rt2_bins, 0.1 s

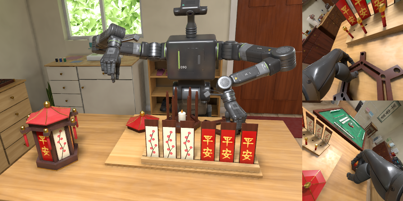R 510 -314 289, 6 0 -100, 100 1 6, 19, tips 15 23 124, 15 71 126, 7 43 74, -10 40 66, -22 39 60. L 477 212 28, 2 1 -100, -87 -50 -2, 12, tips 15 -27 124, 17 -65 125, 6 -43 67, -10 -40 60, -21 -39 54. Base. Camera 1505 74 589, -91 -21 -37, -20 98 -6

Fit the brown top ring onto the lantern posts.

0 128 128 128 128 128 128 206 128 128 128 128 128 128 128 128 128 128 128 128 128 128 128 128 128 136 128 128 128 255 128 128 128 128 128 128 128 128 127 128 128 128 128 128 128 128 128 128
